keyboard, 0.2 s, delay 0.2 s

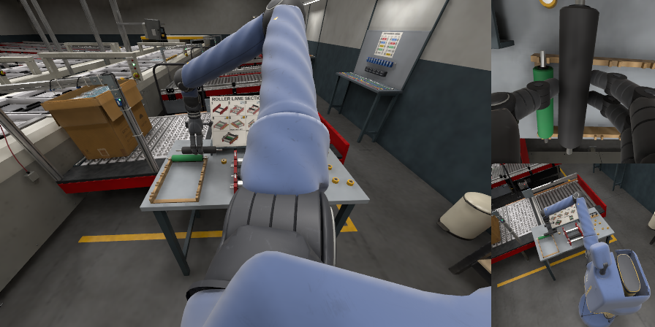R -248 521 821, -1 100 -4, 5 -4 -100, 33, tips 0 -27 175, 15 28 178, -15 28 178. Base. Head -74 37. Camera 653, 0 60 80, 100 0 0

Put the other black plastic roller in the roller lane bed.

> d45 f1 w10 k3 x15
